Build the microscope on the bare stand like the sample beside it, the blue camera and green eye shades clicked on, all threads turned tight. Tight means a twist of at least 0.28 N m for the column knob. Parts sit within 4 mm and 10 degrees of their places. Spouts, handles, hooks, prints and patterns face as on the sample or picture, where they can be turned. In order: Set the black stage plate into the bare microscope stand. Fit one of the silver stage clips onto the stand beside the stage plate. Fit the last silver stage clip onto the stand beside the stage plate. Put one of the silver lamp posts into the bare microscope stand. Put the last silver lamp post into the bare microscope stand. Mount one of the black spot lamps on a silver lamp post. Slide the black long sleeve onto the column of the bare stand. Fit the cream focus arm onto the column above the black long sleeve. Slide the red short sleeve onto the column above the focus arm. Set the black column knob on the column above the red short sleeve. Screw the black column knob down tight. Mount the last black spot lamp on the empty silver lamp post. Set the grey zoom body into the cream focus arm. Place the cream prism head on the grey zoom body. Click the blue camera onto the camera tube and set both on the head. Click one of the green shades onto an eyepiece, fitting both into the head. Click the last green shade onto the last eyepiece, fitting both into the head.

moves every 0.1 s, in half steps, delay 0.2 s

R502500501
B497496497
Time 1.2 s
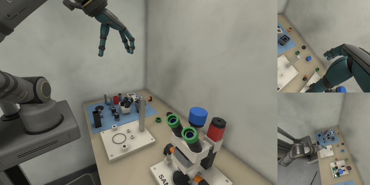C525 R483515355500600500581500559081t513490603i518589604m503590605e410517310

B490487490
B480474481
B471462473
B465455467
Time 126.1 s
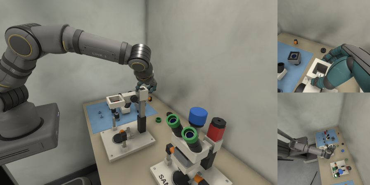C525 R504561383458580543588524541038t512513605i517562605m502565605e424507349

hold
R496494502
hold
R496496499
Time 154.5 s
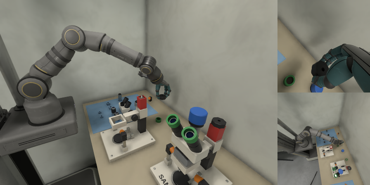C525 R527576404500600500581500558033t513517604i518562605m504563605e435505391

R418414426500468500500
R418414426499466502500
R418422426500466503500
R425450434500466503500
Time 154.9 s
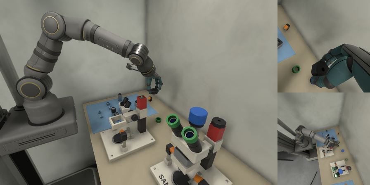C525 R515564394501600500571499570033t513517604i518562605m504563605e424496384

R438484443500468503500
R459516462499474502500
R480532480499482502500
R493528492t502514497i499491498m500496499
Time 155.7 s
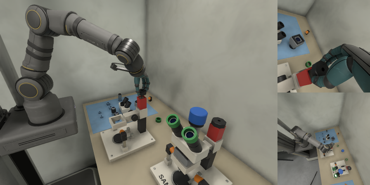C525 R503563383500600500554500584033t513517604i518563605m503563605e420493379

hold
R501504498
R500508497
R498512499
R498514499
R500514500
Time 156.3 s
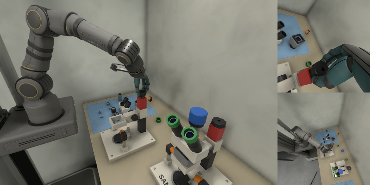C525 R503564383499600500554500584033t513517604i518563605m503563605e420493379

R500514500
R500514500
R500514500
Rt500515497m501495499
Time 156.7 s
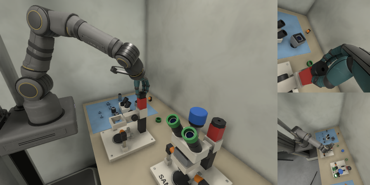C525 R503566383500600500554500584033t513517604i518563605m503563605e420493379

R500498500t501518496i499488498m501494499
R501498498
Rt501518496
hold
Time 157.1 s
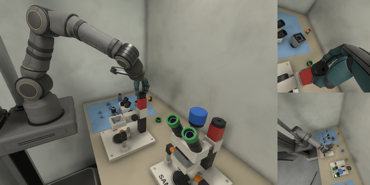C525 R503566383500600500554500584033t513517604i517563605m504563605e420493379

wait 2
R500502500500516500500
R502502501500532500500t502527491i499482495m500490497
R502502501500546500500t502531489i499479494m500489497
R502502501500548500500t502525493i499483496m500491498
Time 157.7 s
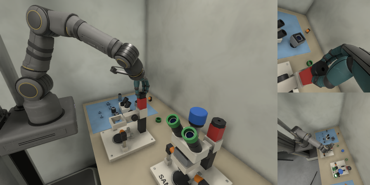C525 R503566383500600500562500578032t513518604i517562605m504563605e419493379

R503502500500536500500t501508498i500495499m500497499
Rt500499500i500501500m501501500
Rt501499500i500502500m501502500
Rt501498500i500502500m500502500
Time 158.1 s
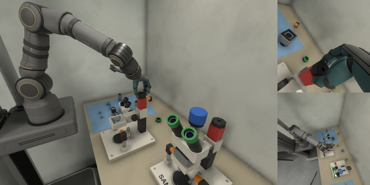C525 R503566383500600500575500566035t512516604i518563605m504564605e414491379

Rt500498500i500503500m500503500
Rt500494500i500506500m500505500
Rt500492500i500507500m500506500
Rt500494500i500505500
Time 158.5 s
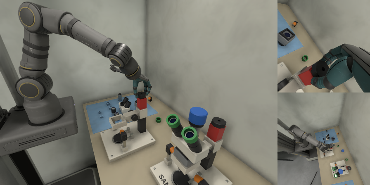C525 R503566383500600500576500565044t513512604i518569605m504568605e414491379

Ri500502500
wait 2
R502500504
R512496521500496500500
R522492541500492500500
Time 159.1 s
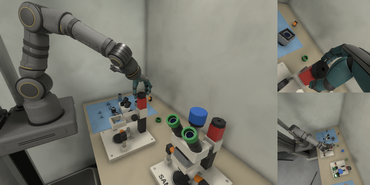C525 R503566383500600500576500565052t513507604i518572605m504572605e414491379

R522492551500488500500
R520496550501488498500
R524498545501488498500
R534498538501488498500t498509500
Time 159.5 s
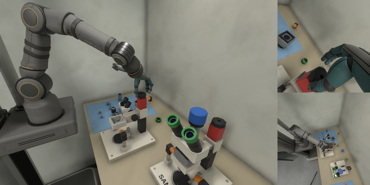C525 R505565388499600500573500568059t513500604i518572605m504572605e416492381

R544500518500486500500t495511500
R548500499500486500500t493511500
R541502476500486500500t491508500
R527502460500486500500t490502500
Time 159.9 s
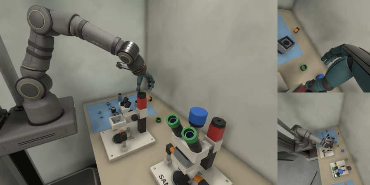C525 R510565394500600500569500573051t519508604i518572605m504572605e422494382

R506502455500486500500t492498500
R488502456500486500500t494495500
R473500470501486498500t498494500
R463500480500488500500t501493500
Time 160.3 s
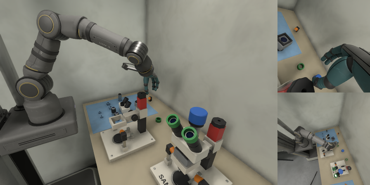C525 R514565388500600500562500578045t508514604i518572605m504572605e426497381

R459500494500488500500t503491500
R460500507500488500500t506492501
R464500521500486500500t509494501
R469500532500486500500t511498501
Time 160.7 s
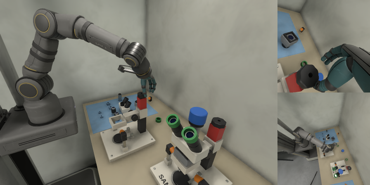C525 R509565386500600500557500582051t504508603i518572605m504572605e423495379

R480500540500488500500t513502501
R492500547502488501500t512507501
R511500548502488501500t508510501
R526500542500486500500t503512500
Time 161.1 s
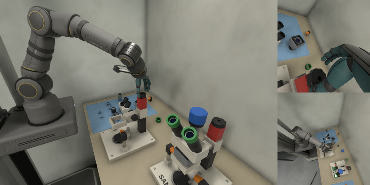C525 R504565389501600500551500586062t514497604i518572605m504572605e421494380

R538500523500486500500t498512500
R544500505500486500500t497510500
R542502481500488500500t492506500
R531502466500488500500t493502500
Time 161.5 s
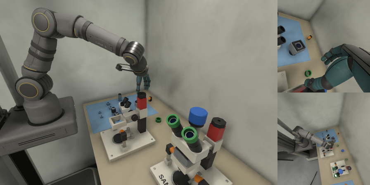C525 R507565396500600500545500589050t523509604i518572605m504572605e425496381

R512502457500488500500t491498500
R494502455500486500500t491494500
R476502462500486500500t492490501
R464502471500486500500t496486501
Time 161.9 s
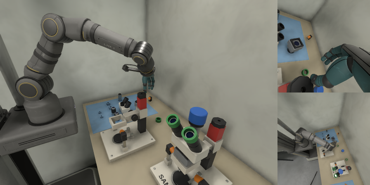C525 R512565392500600500539500592040t515519603i518572605m504572605e430499379

R460502487500488500500t501485501
R458502499502488501500t506487501
R459500514502488501500t510492501
R465500524500488500500t512497501
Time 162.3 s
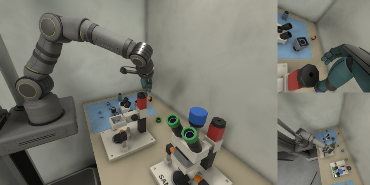C525 R506566387500600500531500595056t503503603i518572605m504572605e428498378

R475500536500488500500t511503501
R488500543500488500500t509507501
R505500546502486501500t505509500
R518500543502488501500t501512500
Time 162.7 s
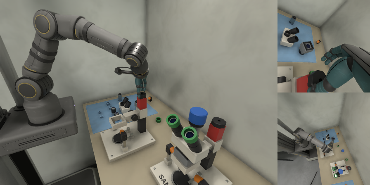C525 R502566390500600500525500597063t514496604i518572605m504572605e425496379

R520500530500490500500t497512500
Rt496510500
R509502504t494506500
Rt492503500
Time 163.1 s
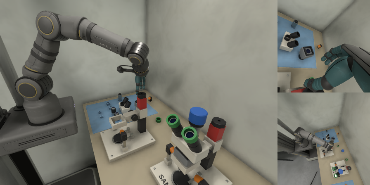C525 R503565396500600500519500598051t522508604i518572605m504572605e427497380

Rt491500500
Rt492498500
R510500497500498500500t494496500
R524500495500494500500t495495501
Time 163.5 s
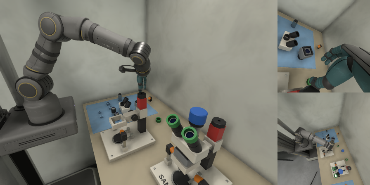C525 R504566397500600500518500598046t513513604i518572605m504572605e428498380

R534500485500490500500t497493501
R533502472500488500500t497492500
R523502460500488500500t498491500
R506502455500488500500t499490500
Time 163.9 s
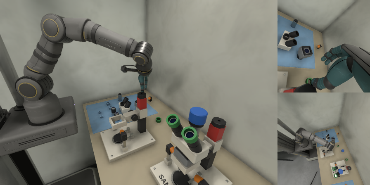C525 R508566396500600500514500599046t510513605i518572605m504572605e432501379

R488502456500488500500t501490500
R474502465502486501500t504491499
R465500476502486501500t505493499
R460500490502488501500t507495500
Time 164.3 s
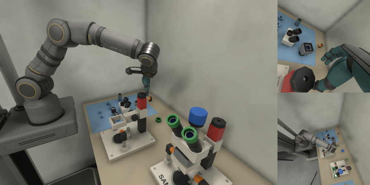C525 R509566390500600500508500600052t506507605i518572605m504572605e434502377

R459498502500488500500t508499500
R460498513500488500500t509502501
R465500526500488500500t508505501
R476500539500488500500t507507501
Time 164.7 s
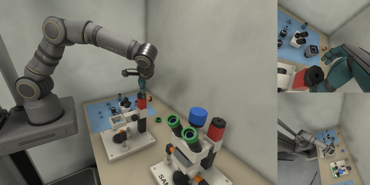C525 R503566387500600500501500600060t509499604i518572605m504572605e431500377

R491500546500486500500t503509500e500500520
R508500546500486500500t500511500
R524500538500486500500t497512500
R539500524500486500500t495510500
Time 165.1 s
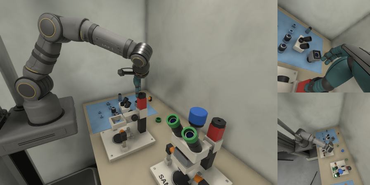C525 R499566392500600500494500600059t520500604i518572605m504572605e430499379

R546502502500486500500
R542502481502486501500t491500501
R529504464502486501500t489496501
R511504456500486500500t489492501
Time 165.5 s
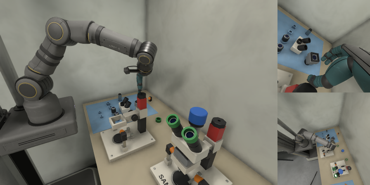C525 R504566396500600500487500599043t520516604i518572605m504572605e436504380

R494504455500488500500t493489500
R480502460500488500500t498487500
R470500470500488500500t502488500
R463500480500488500500t507490500
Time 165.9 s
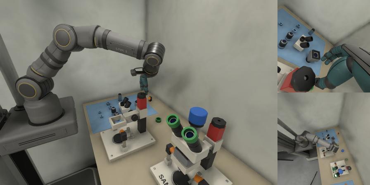C525 R506566390500600500479500598047t503512604i518572605m504572605e438506377

R458500493500488500500t511493501
R456498505499488502500t513497501
R460500520500488503500t515502502
R466500535500486503500t514506501
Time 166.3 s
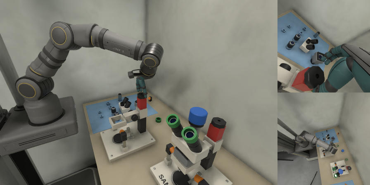C525 R501566387501600500473500596060t503499603i518572605m504572605e435504377

R482500547502486501500t509510501
R499500554500486500500t503512500
R520500550500488500500t499513500
R540500543500486500500t497513500
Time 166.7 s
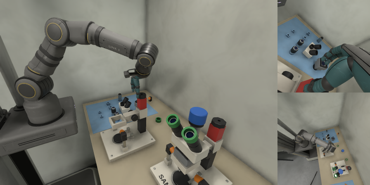C525 R496566391500600500466500594061t522498604i518572605m504572605e433502379

R555500524500486500500t492512501
R562502494500486500500t491505501
R550502463500486500500t490499500
R532502441500486500500t493495500
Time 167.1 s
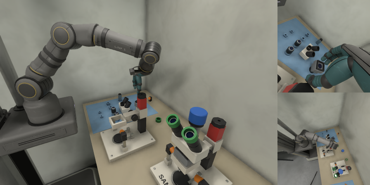C525 R502566397500600500460500591047t521512604i518572605m504572605e440509380

R506500432500486500500t496495500
R483500432500488500500t499496500
R471500446500490500500
R475500466
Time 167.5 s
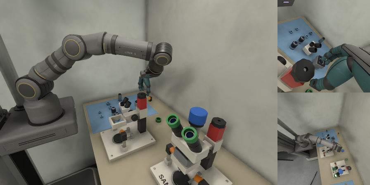C525 R507566389500600500453500588050t513509604i518572605m504572605e445515376

hold
hold
Rt500507500i500494500m500495500
Rt500512500i500489500m500489500
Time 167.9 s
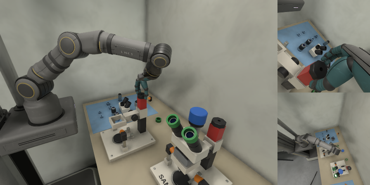C525 R504566383500600500450500586052t513508604i518572605m504572605e443512375

Rt500512500i500488500m500488500
Rt500511500i500488500m500488500
Rt500499500i500499500m500496500
Rt501515496i499490497m500496498
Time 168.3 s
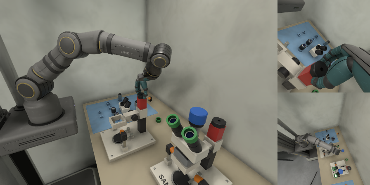C525 R503566383500600500450500586035t513515605i518563606m504562606e443512375

Rt503532489i499481493m500492496
Rt504542482i499473490m500487495
Rt504540483m500487495
R502498501t504540482i498472490m500485495
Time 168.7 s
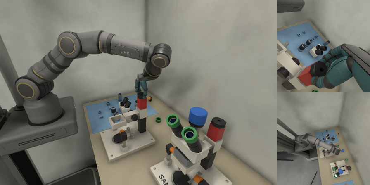C525 R503567383500600500450500586032t514517604i519561605m503561605e443512375

hold
hold
hold
hold
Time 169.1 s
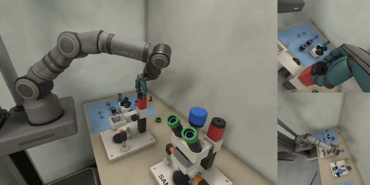C525 R503567383500600500450500586031t515517604i513562605m502561605e443512375

R503498502501516498500t501540482i503470489
R503498502501532498500
R503498502500556500500
R502498501500572500500i494474490
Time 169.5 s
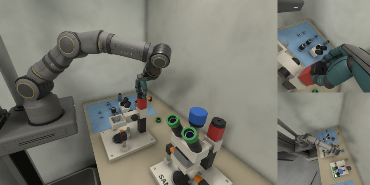C525 R504566383500600500455500589030t514517604i522560605m502561605e442511374

R502498501500584500500e447446510
R504498501501588498500m501484494
R509498502501590498500
R510498500501592498500
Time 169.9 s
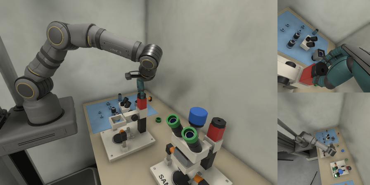C525 R503567383500600500495500600031t511517604i515561605m501561605e434503375

R510498500500592500500
R510498500500594500500
R511498498500592500500
R511498496498594499500
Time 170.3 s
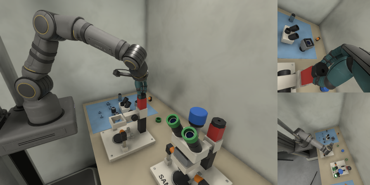C525 R502567384499600500542500591031t508517604i516560605m502561605e424495377

R512498494498594499500t511541481i501475490
R512498491500592497500t515542482
R513498490500576497500t518541482i498479492
R511496488500558497500t521541482i496481492m499482493
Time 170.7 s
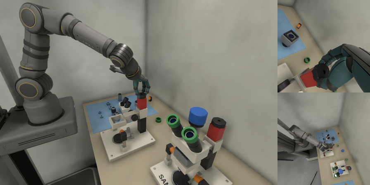C525 R503567385499600501583500556028t499518602i521555604m505562605e413490379

R512496487498544499500t523541481
R511498486498538499500
R510498487498536499500t525541481
R502500497500492500500
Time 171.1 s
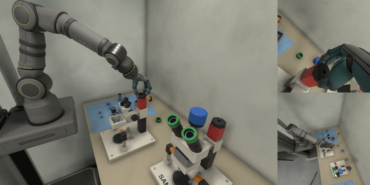C525 R503567385500600501593500536028t499518602i522554604m505562605e409489380

Rt526542480i495480491
hold
hold
R505500494500502500500t522542479
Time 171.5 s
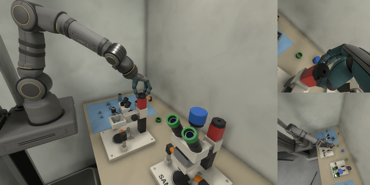C525 R503567385500600501591500542029t505517604i519556605m503562605e409489380

R501500498500502500500
hold
hold
Ri499479492m501483494
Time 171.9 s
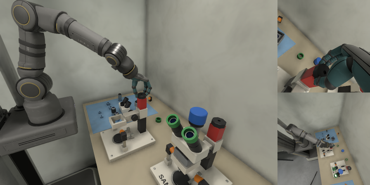C525 R503567385500600501590500544030t508517604i518556605m502562605e409489380

R501500498500500500500
hold
hold
R502500501
Rt514531489i498484494m501487496
